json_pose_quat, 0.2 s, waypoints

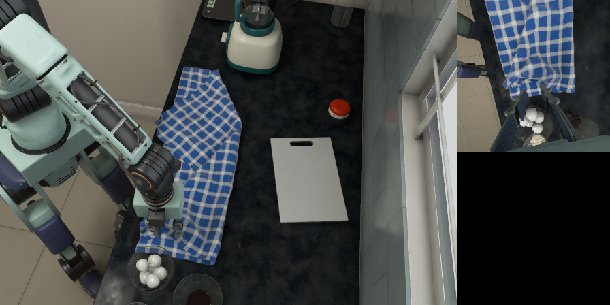R 452 49 81, 1 0 -100, 77 64 1, 34. Camera 818 -171 1029, -36 42 -83, 73 68 3
{"arm": {"position": [0.452, 0.049, 0.081], "rotation": [0.005, 0.424, 0.906, 0.005], "gripper": 0.034}}

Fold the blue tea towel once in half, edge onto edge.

{"arm": {"position": [0.440, 0.042, 0.084], "rotation": [0.003, 0.352, 0.936, 0.003], "gripper": 0.033}}
